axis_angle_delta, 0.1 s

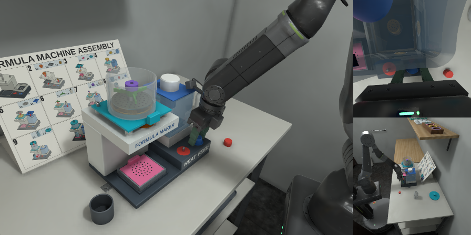R 467 -56 64, 18 -4 -98, -24 -97 0, 40. Base. Camera 286 524 516, 34 -77 -54, -88 -46 9

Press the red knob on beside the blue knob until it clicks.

position: 0.0 -0.1 -0.1
base: 0.0 0.0 0.0
